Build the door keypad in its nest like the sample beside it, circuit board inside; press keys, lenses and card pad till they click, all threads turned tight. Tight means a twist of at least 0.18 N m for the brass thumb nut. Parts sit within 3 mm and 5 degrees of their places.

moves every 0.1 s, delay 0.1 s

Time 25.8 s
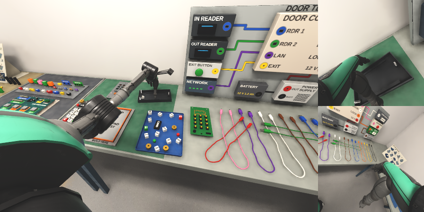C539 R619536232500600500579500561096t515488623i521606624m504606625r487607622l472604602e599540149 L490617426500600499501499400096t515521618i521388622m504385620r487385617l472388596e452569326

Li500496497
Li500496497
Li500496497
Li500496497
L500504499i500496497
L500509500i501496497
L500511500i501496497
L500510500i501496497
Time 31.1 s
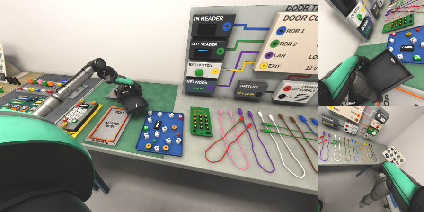C539 R619536232500600500579500561096t515488623i521606624m504606625r487607622l472604602e599540149 L455602391500600501411500454096t515513622i521389622m504390623r488391620l472398604e405567306

L465499464499532500500
L465500465499532500500
L467500467499530500500
L473502472499524500500
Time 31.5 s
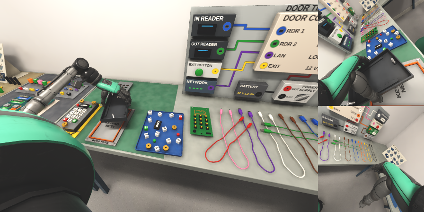C539 R619536232500600500579500561096t515488623i521606624m504606625r487607622l472604602e599540149 L441602376500600501400500499096t515513622i521389622m504390623r488391620l472398604e399566300

L480506479499518500500
L488512487499511500500
L494518494499506500500
L497520498
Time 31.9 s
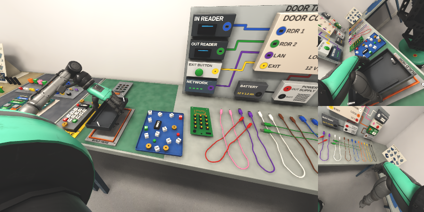C539 R619536232500600500579500561096t515488623i521606624m504606625r487607622l472604602e599540150 L434604369501600501402500521096t515513622i521389622m504390623r488391620l472398604e397567297

L499519500
L500516500
L500512499
L500507500
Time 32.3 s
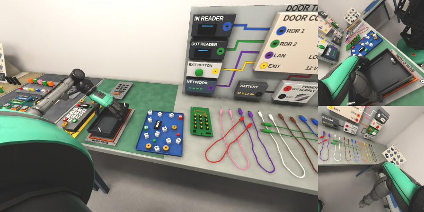C539 R619536232500600500579500561096t515488623i521606624m504606625r487607622l472604602e599540149 L433613368500600500403500523096t515513622i521389622m504390623r488391620l472398604e398569296

L500504500
hold
Lt498495501i500508503r500504501
hold
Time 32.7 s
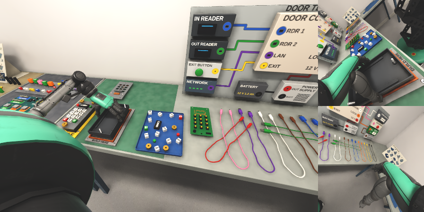C539 R619536232500600500579500561096t515488623i521606624m504606625r487607622l472604602e599540149 L433615368500600500403500523096t515513622i521389622m504390623r488391620l472398604e398570296

hold
L501501499
L501503499
L501504499
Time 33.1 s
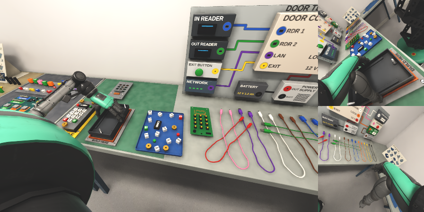C539 R619536232500600500579500561096t515488623i521606624m504606625r487607622l472604602e599540149 L433616368500600500403500523096t515514622i521389622m504391624r488391620l472398604e398570296

L500504500
L500504500
L500504500
L500504500
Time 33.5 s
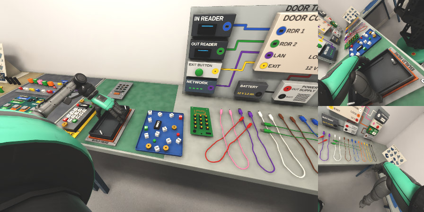C539 R619536232500600500579500561096t515488623i521606624m504606625r487607622l472604602e599540149 L434618368500600500403500523096t515514622i521389622m504391624r487391620l472398604e399571296

L500504500
L500504500
L500504500
L500504500
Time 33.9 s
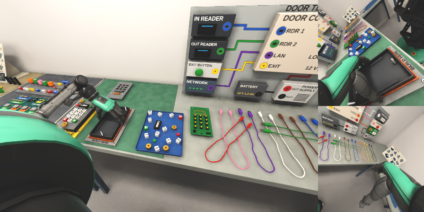C539 R619536232500600500579500561096t515488623i521606624m504606625r487607622l472604602e599540149 L433620368500600500403500523096t515514622i521389622m504391624r487391620l472398604e399571296

L500503500
Lt499494501i500506502m499504501r500502501
L500499500
hold
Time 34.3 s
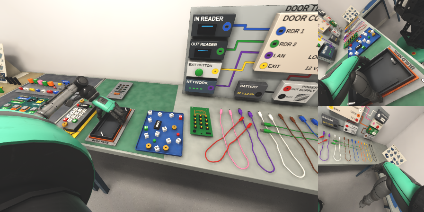C539 R619536232500600500579500561096t515488623i521606624m504606625r487607622l472604602e599540150 L434621368500600500403500523096t515514622i521389622m504391624r487391620l472398604e399572296

Lr500504502
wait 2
Lr500506502
L500500500t499496501i500505502m500503501r500504501
Lt500499500i500501500m500501500r500501500
Lt500501500i500499500m500499500r500499499
Lt500501499i500498499m500498499r500498499l500499499
